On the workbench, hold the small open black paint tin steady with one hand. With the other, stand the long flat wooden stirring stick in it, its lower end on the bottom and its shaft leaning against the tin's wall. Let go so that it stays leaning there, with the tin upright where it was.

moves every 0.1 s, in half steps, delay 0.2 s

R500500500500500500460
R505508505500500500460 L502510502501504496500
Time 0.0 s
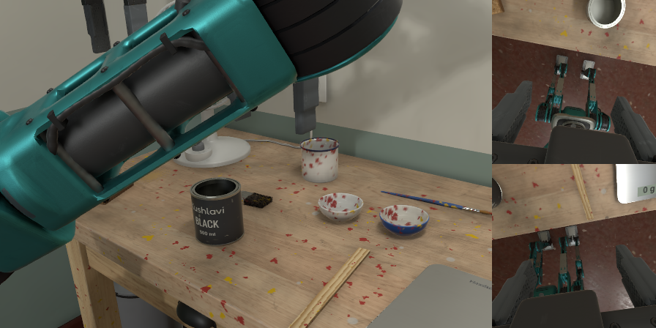C521 R504546404500600500573500432094e508503331 L449529450500600500573500432094e378487464

R514520511498498500460 L505526505504508489500
R524532520496496503460 L506544511507514484500
R532542526496496503465 L509558515512518477500
R534550530496496503500 L513566516513520473500
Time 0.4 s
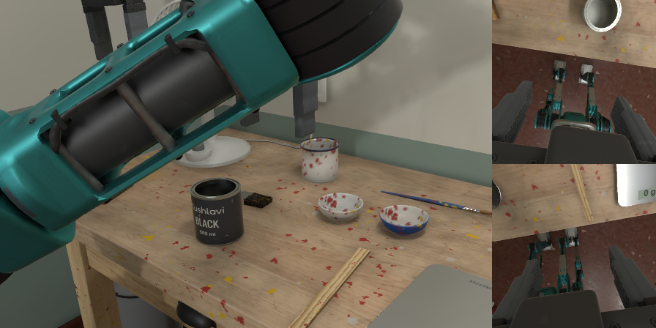C521 R506549405500600499574500432074e509504332 L450533451505600502570498429094e376488465

R534552530496496503500 L513566516511522473500e465524527
R536550530496496503500 L513566514511522473500
R536550530496496503500 L512564512513522473500
R534552530496496503500 L513564514511522473500
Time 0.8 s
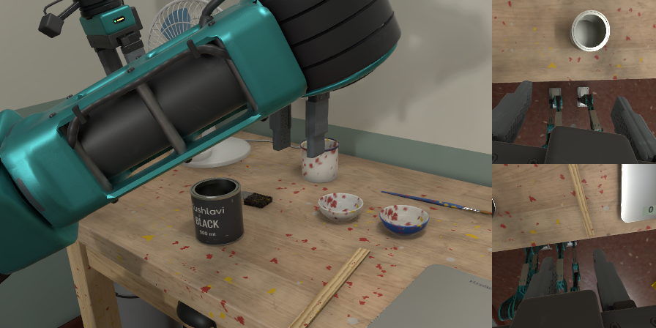C521 R514560412497600496576500435044e511508339 L452547454525596508557492418094e369493472

R534552528496496503500e502520540 L515564513511522473500
R534552528496496503500 L514564511513520473500
R534552528496496503500 L516562509513520471500
R534554528496496503500 L518562511511522471500e484542522
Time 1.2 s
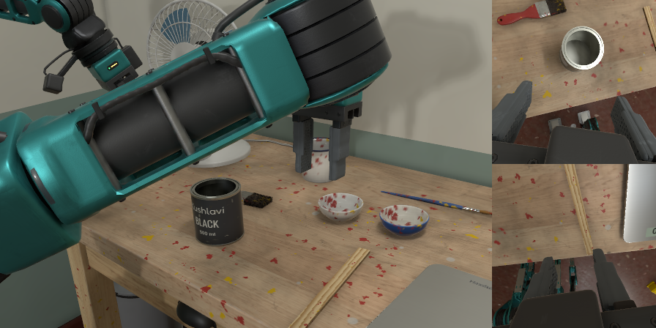C521 R521571418494600493578500437044e512513348 L455561457546588511540491409094e363501478

R532556526496496503500 L518562511511522473500
R529556525496496503500 L518562509513522473500
R529556525496494503500 L520562508513522473500
R527556521 L522558508511520473500
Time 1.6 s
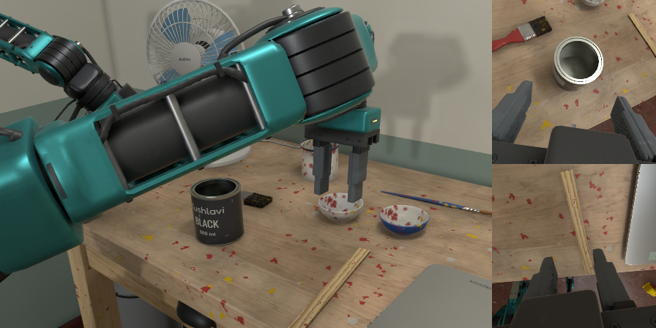C521 R529583424492599489580500440044e512520359 L459575459565575509523492403094e360510483

R524558518498496500500 L526554507511520475500
R516550511496496501500 L523546504510516480500
R507540507 L521538502506510487500
R502524502500500500500 L515524501503504493500
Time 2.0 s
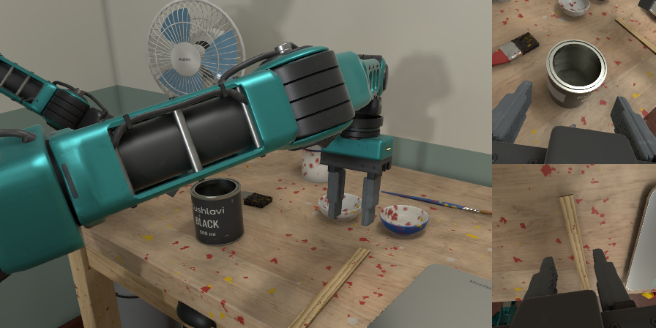C521 R534596428490599486582500442044e510530368 L464588460579561504506498400094e359526487

R502508500
L500502500502500498500
hold
L500500502500500500500
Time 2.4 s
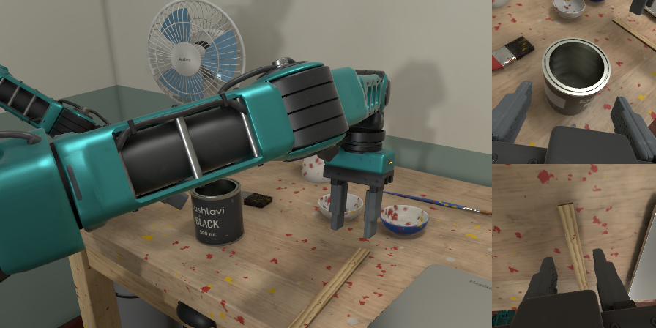C521 R535600429490598486582500443044e509533371 L467592461582558503503500400094e359534488

hold
R500500500500500500490
R500508500 L508504500
R500518500 L520512500
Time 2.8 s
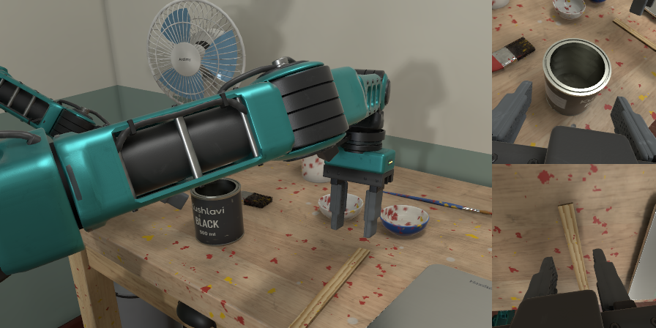C521 R535600429490599486582500443044e509533371 L467592461582557503503500400094e359535488

R500530498 L531520500
R498536498 L537524503e540512498
R497540496 L539528503e542512498
R498538498 L539528501
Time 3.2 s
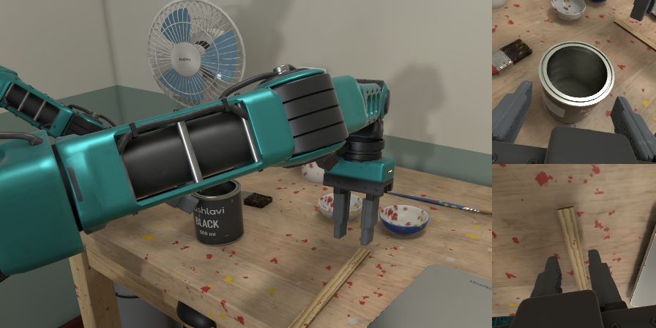C521 R535605429490598486582500443034e509535371 L472595461582557503503500400094e363537489

R498534498 L535524501
R500528498 L527520501
R500518498 L520512500
R500510498 L512508500
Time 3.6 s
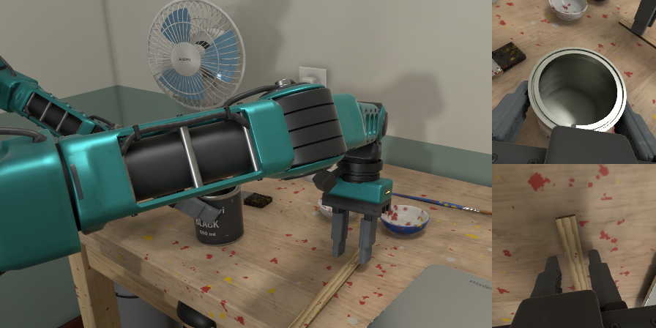C521 R534613428490598486582500443034e509539372 L480601461582557503503500400094e372540488

R500506498 L506504501
hold
hold
R500500500500500500478 L500500500500500500490
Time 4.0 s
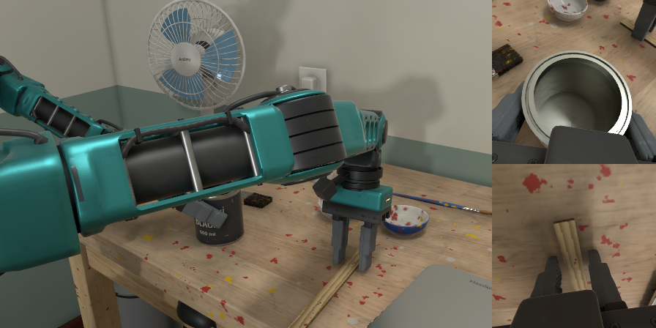C521 R534615428490599486582500443034e509540372 L482603461582557503503500400094e375542487

hold
hold
hold
hold
hold
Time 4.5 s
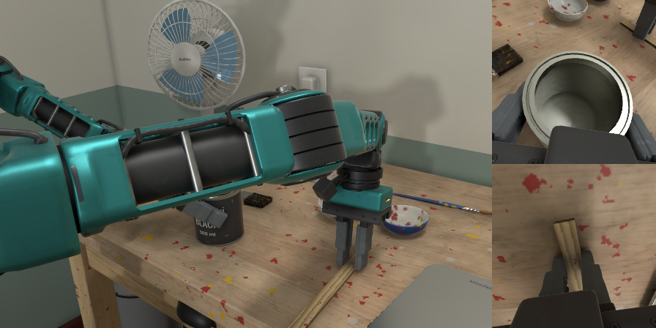C521 R534615428490599486582500443019e509540372 L482603461582557503503500400091e375542487

hold
R500500500500500500490 L500500500500500500490
hold
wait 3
R498478502
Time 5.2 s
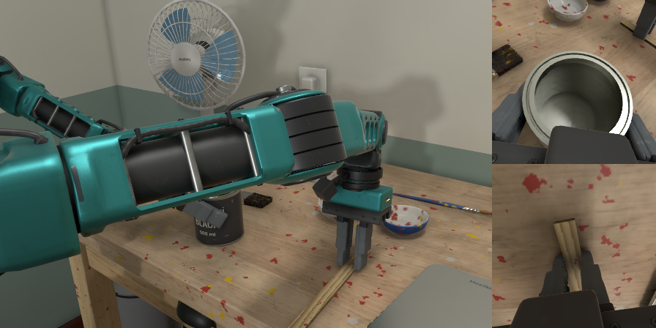C521 R534615428490599486582500443019e509540372 L482603461582557503503500400091e375542487

R497454507502500500500
R496428513509500494500
R493414518516500489500
R487404527520500486500
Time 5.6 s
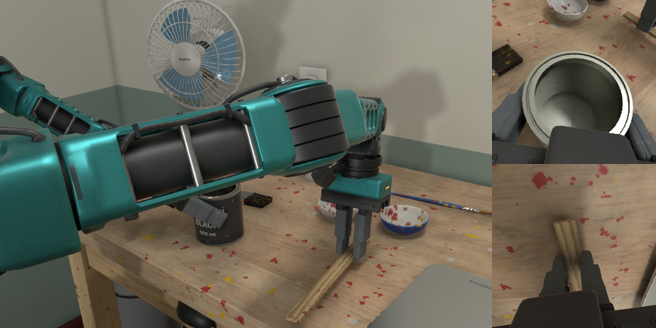C521 R534608429491599487582500443019e509538371 L482603461582557503503500400091e375542487

R483406536520500486500
R478410545520500486500
R473412550522500486500
R468418557522500486500e485452505
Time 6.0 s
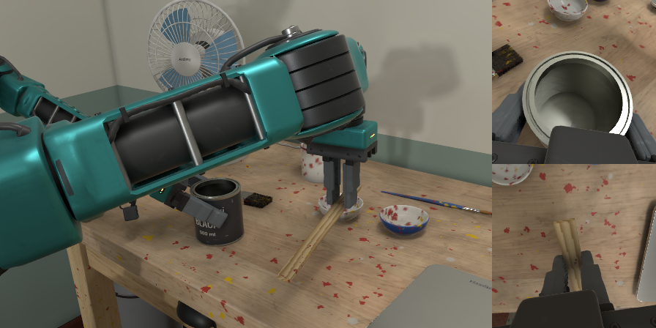C521 R531590434501600500582499443019e511525364 L482603461582557503503500400091e375542487

R466424564524500485500
R462430568524500485500
R459434571523500483500
R455440574523500483500
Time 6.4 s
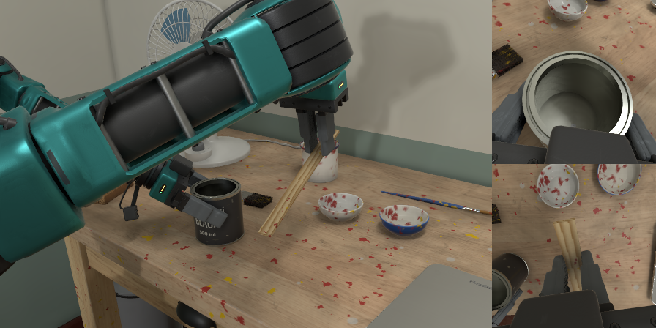C521 R524572447512598517582500443019e508515365 L482603461582557503503500400091e375542487

R452444579525500483500
R448450579525500483500
R444456580525498483500
R442464579527500481500e459476539
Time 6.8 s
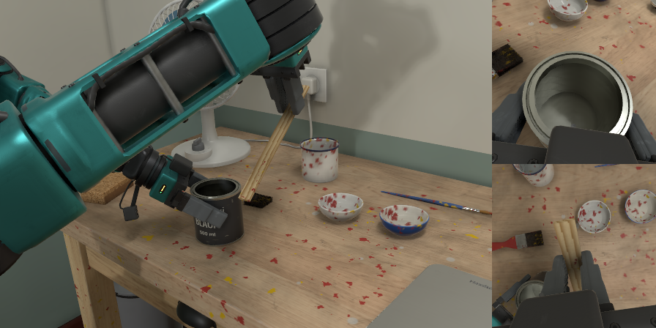C521 R513557465525590536582500442019e503509371 L482603461582557503503500400091e375542487

R442470577529500480500
R449480561525498483500
R461488542520500488500
R480494522511500494500
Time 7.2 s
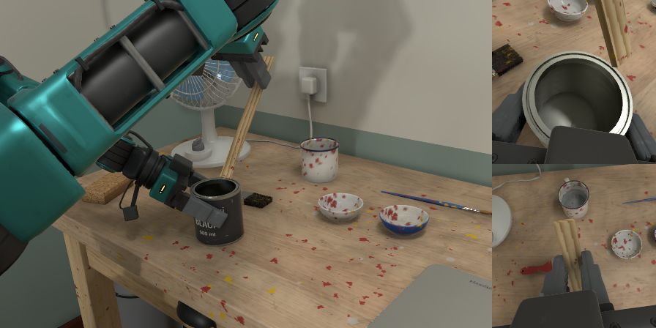C521 R501549482537577553582500443019e494505380 L482603461582557503503500400091e375542487

R493498507
R500500500
hold
hold
hold
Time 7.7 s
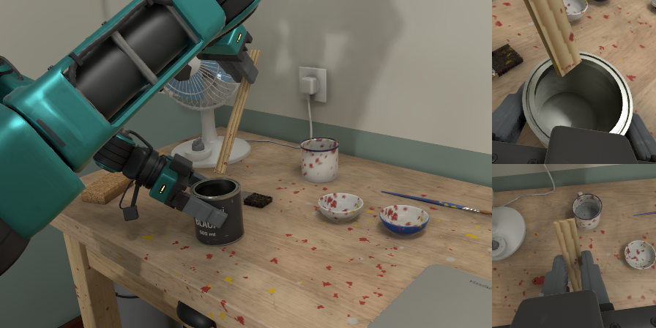C521 R497548486540571558582500443019e490504383 L482603461582557503503500400091e375542487

R497516493
R491534485
R488548480
R486556478
R483562477
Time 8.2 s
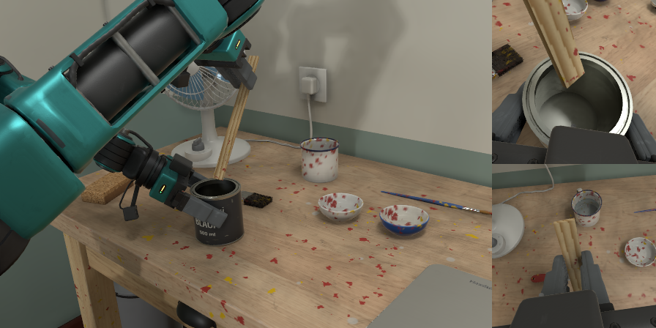C521 R496551485540571558582500443019e491504382 L482603461582557503503500400091e375542487

R483562477
R488558480498500500500
R491556485496500503500e501512506
R492546491496500503500e500510508
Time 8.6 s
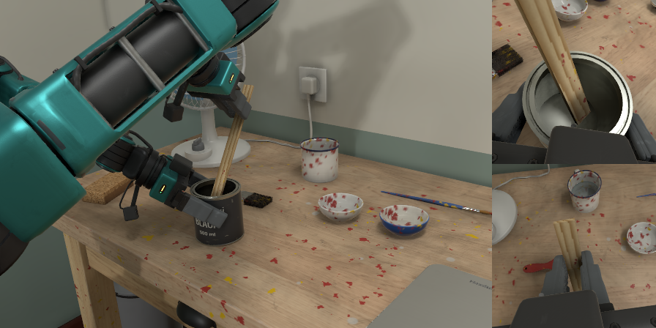C521 R492565480540571558582500443019e494506381 L482603461582557503503500400091e375542487

R495534493496500503500
R497524493
R497516494500500500521 L500500500
hold
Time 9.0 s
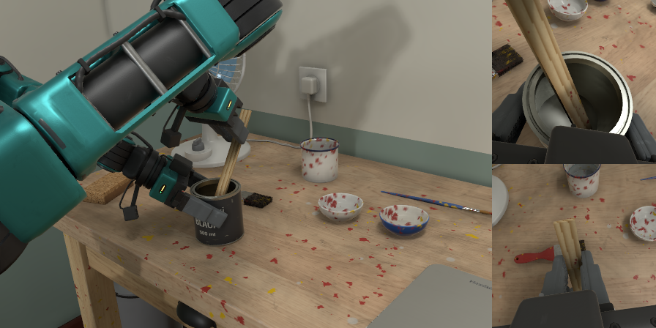C521 R491575477539573556582500443019e494509382 L482603461582557503503500400091e375542487

R500502500
hold
hold
hold
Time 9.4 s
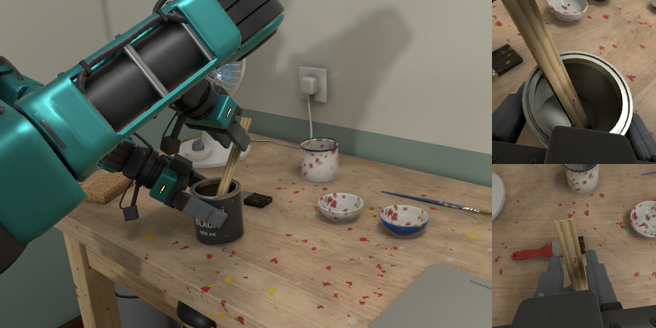C521 R490577476539573556582500443028e495510382 L482603461582557503503500400091e375542487

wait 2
R500476502 L500500500500500500510
R503450504
R508426509
R511414516
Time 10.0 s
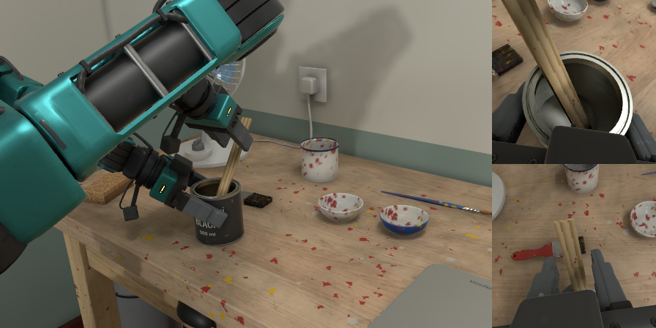C521 R490575477539573556582500443040e494509382 L482603461582557503503500400091e375542487

R514412522
R517420525 L498498500
R517438525 L488492500
R514458520 L473482499
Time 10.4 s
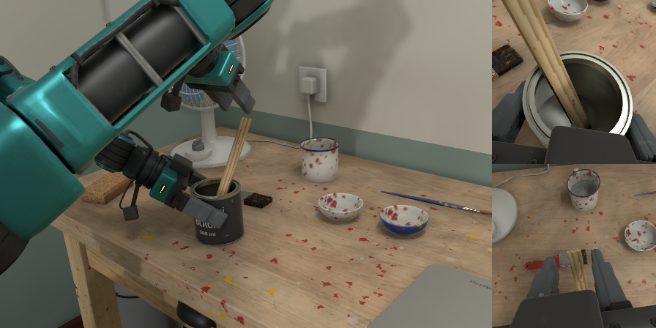C521 R493558480539573556582500443040e493504380 L482603461582557503503500400094e375542487

R506478511 L459470498
L447460498
L441454499
L438452498
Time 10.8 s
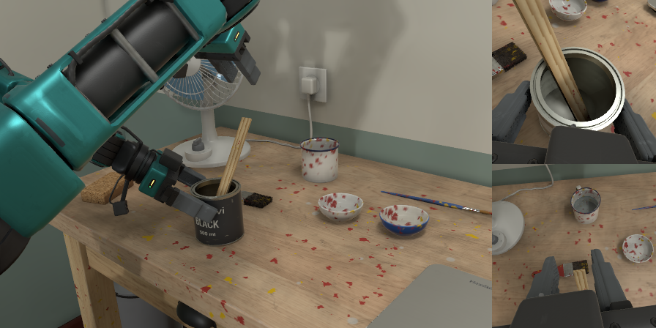C521 R495548484539573556582500443040e491503382 L478600461582557503503500400094e370539488

L440452497
L447454498e440460493
L459464498
L471474499
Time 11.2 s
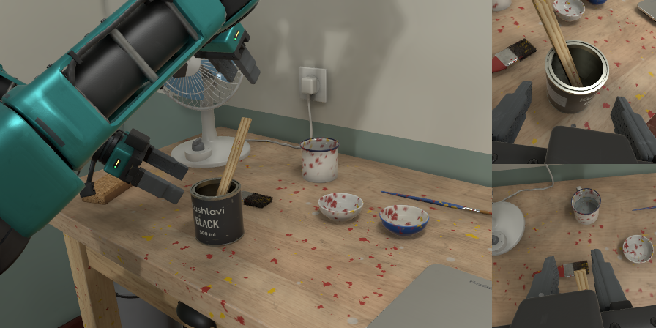C521 R495548484539573556582500443040e490503382 L464588461582557503503500400094e355532488

L486486501
hold
L500500500
hold
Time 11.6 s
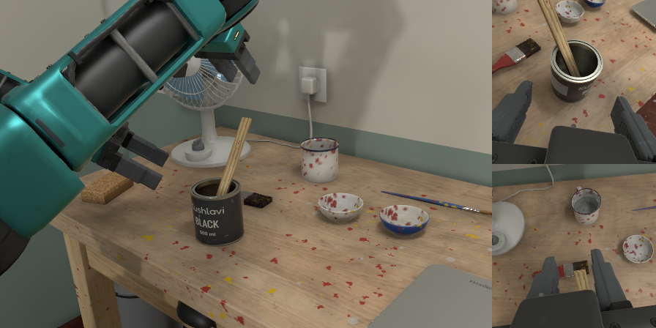C521 R495548484539573556582500443040e490503382 L457582461582557503503500400094e348527487

hold
hold
hold
hold
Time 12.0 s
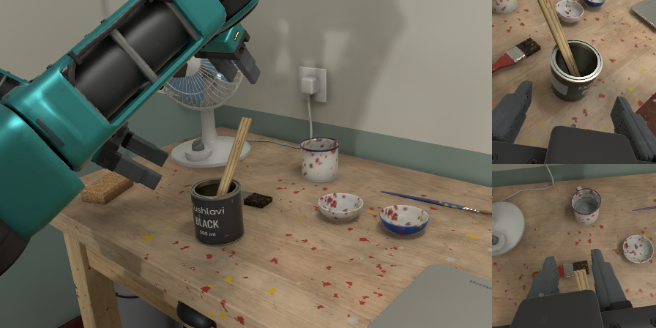C521 R495548484539573556582500443040e490503382 L457582461582557503503500400094e348527487

hold
hold
hold
hold
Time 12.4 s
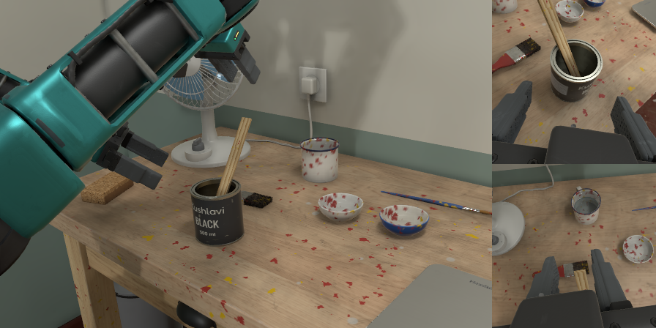C521 R495548484539573556582500443040e490503382 L457582461582557503503500400094e348527487

done
